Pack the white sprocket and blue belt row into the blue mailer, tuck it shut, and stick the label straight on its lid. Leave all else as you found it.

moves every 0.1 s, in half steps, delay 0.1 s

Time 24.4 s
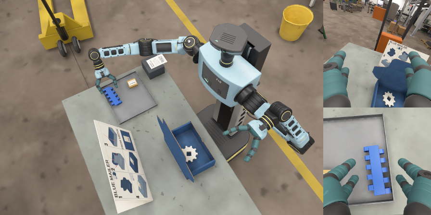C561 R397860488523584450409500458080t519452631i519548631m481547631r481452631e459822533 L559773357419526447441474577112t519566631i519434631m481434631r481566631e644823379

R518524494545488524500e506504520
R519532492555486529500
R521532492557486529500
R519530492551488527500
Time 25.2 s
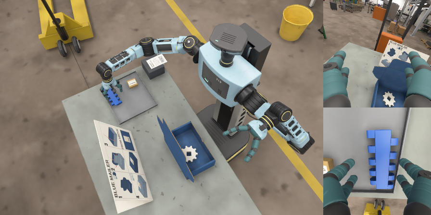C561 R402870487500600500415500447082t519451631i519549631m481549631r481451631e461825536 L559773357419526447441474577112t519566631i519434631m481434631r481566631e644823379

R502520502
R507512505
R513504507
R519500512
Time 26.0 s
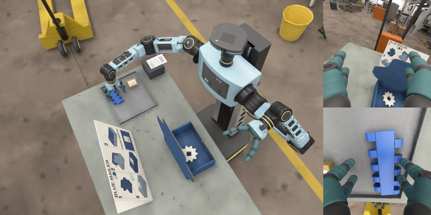C561 R406874490499600500415499447083t519451631i519550631m481549631r481451631e463826542 L559773357419526447441474577112t519566631i519434631m481434631r481566631e644823379

R498476500498500496500t500507500i500488500m500488500r500511500
R492468499487504491500t500509500i500486500m500487500r500513500
R490464501472508485500t500499500i500503500m500504500r500498500
R489462507458512478500i500507500m500508500
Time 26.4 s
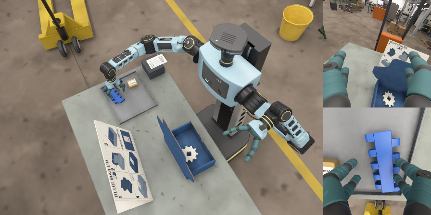C561 R406871490501600497415500447067t519457631i519540631m481539631r481459632e462825541 L559773357419526447441474577112t519566631i519434631m481434631r481566631e644823379

R487460509447514473500
R487460511443514473500
R489462509445514473500
R493470507458510478500
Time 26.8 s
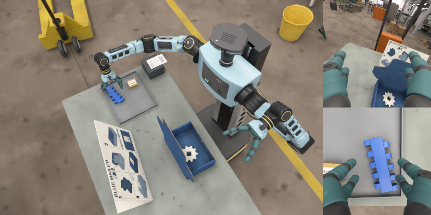C561 R404864490515594468411499455077t519454631i519546631m481546631r481454632e462824542 L559773357419526447441474577112t519566631i519434631m481434631r481566631e644823379

R494480505470508485500
R498490502483504494500
hold
R502498502
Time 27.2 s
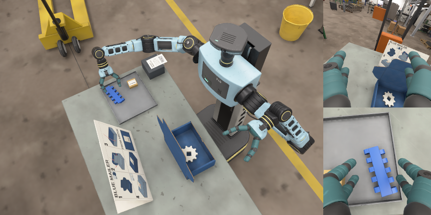C561 R402859490523582448409500460077t519454631i519547631m481547631r481454632e462824541 L559773357419526447441474577112t519566631i519434631m481434631r481566631e644823379

R502498502500500500500
hold
R502502498t500503500i500497500m500497500r500503500
R501516492500494500500i500494500m500494500r500505500
R500534484500488500500i500497500m500497500r500502500
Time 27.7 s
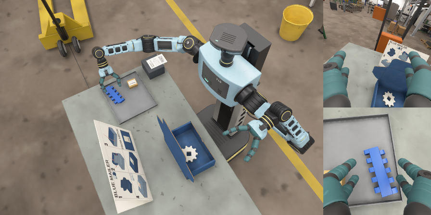C561 R402859490523582447409500460075t519455631i519546631m481546631r481455632e462825541 L559773357419526447441474577112t519566631i519434631m481434631r481566631e644823379

R500552478500482500500t500505500i500493500m500493500r500506500
R501562474500480500500t500501500i500501500m500501500r500500499
R504556480502484500500t500499500m500501500
R505544489t500505500i500495500m500495500r500504500
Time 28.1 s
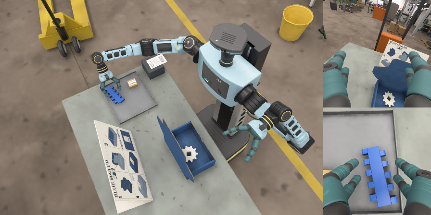C561 R402869486529581450413500450068t519458631i519541631m481542631r481458631e460826533 L559773357419526447441474577112t519566631i519434631m481434631r481566631e644823379

R506530497t500504500i500495500m500495500r500505500
R508522501500500502500t500504500r500505500
R506514501t500505500i500495500m500500499r500505500
Ri500495500m500500499r500500501
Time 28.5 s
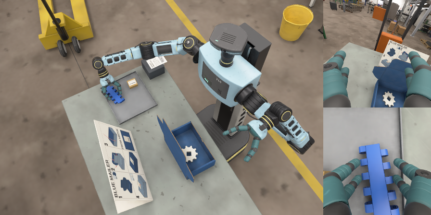C561 R403874486530582451415500448060t519462631i519538631m481540631r481461631e461828532 L559773357419526447441474577112t519566631i519434631m481434631r481566631e644823379

Rt500501500i500499500m500499500r500501500
Rt500502499i500495499m500492500r500507499
Rt500507498i500488498m500484499r500514498
Rt500512498i500481496m500477497r500522497
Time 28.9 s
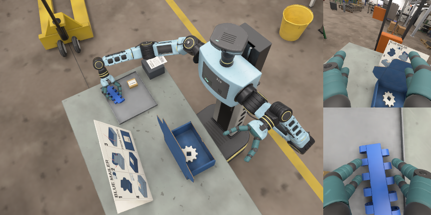C561 R403875486530582451415500448052t519466631i519533631m481541631r481462631e461828532 L559773357419526447441474577112t519566631i519434631m481434631r481566631e644823379

Rm500477497
Rt500495501i500508501m500493500r500505500
Rm500491501r500505501
Rm500490501r500506501
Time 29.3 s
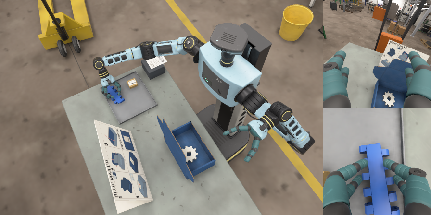C561 R403875486530582451415500448030t519474630i519520629m481540631r481463631e461828532 L559773357419526447441474577112t519566631i519434631m481434631r481566631e644823379

Rm500488500r500508500
R502504502m500487499r500509500
R502498502m500486499r500510500
R502492502m500485499r500511500
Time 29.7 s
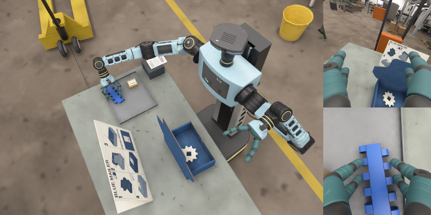C561 R403874486530582451415500448050t519467631i519532631m481540631r481462631e461828532 L559773357419526447441474577112t519566631i519434631m481434631r481566631e644823379

R502480502m500484499r500512500
R502470502m500483498r500514499
R502468500m500483498r500516498
R502474500r500517498
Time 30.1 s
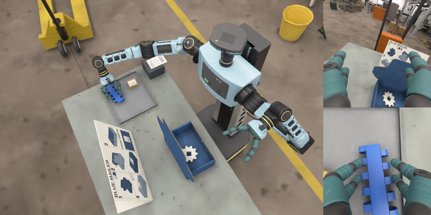C561 R403871486530582451414500448050t519467631i519533631m481537632r481460632e461827534 L559773357419526447441474577112t519566631i519434631m481434631r481566631e644823379

Rm500482497r500518497
Rr500519497
Rm500481497r500520497
Rm500480496r500521496
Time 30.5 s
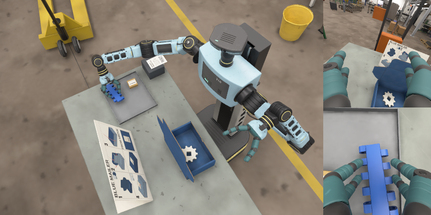C561 R403869486530582451415500448050t519467631i519533631m481537632r481461632e461827534 L559773357419526447441474577112t519566631i519434631m481434631r481566631e644823379

Rm500479496r500522496
R504496500m500478496r500523496 Lt500494500i500506500m500506500r500494500
R509492493500498500500m500477495r500524495 Lt500488500i500512500m500512500r500488500
R521486486500494500500r500525495e501498512 Lt500488500i500512500m500512500r500488500
R539478470500492500500m500476494r500526494 Lt500489500i500511500m500511500r500489500
R560472456500492500500m500475494r500527494 Lt500489500i500511500m500511500r500489500
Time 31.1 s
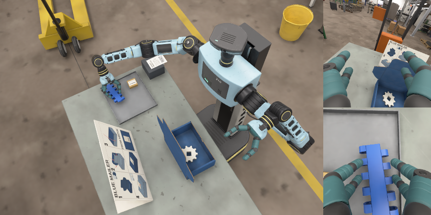C561 R405868484531582452415500447050t519467631i519533631m481538632r481462631e461827534 L559773357419526447441474577095t519555631i519444631m481444631r481556631e644823379

R581470444498494500500m500474494r500527494 Lt500489500i500511500m500511500r500489500
R591470441498494500500m500473494r500528493 Lt500489500i500511500m500511500r500489500
R597470442m500472494r500529493 Lt500489500i500511500m500511500r500489500
R599470442 Lt500489500i500511500m500511500r500489500
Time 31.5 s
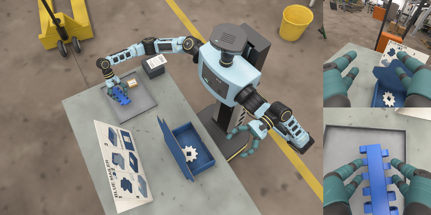C561 R419863474532582453418499443050t519467631i519533631m481538631r481462631e465829543 L559773357419526447441474577067t519540631i519457631m481457631r481543631e644823379

R601470444m500471493r500530492 Lt500488500i500511500m500511500r500489500
R601470448m500470493r500531492e511496525 Lt500488500i500512500m500512500r500488500
R604472450500502498500m500469492r500532491 Lt500494500i500512500m500512500r500488500
R604472452m500468492 Lt500494500i500506500m500506500r500494500
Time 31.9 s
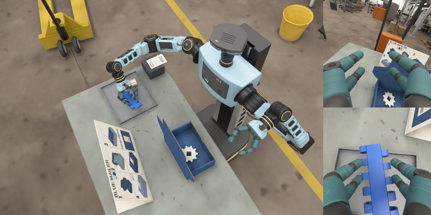C561 R437858464532583453418499443050t519467631i519533631m481538631r481462631e467829548 L559773357419526447441474577039t519526631i519470632m481470632r481530632e644823379

R606474453498504498500r500533491 Li500506500m500506500r500494500
R604472454498504498500m500467491r500534490 Lt500494498i500507498m500507498r500493498
R606474453498506498500m500466491 Lt500499500i500503500m500503500r500497500
R606474451498506498500m500465490r500535490
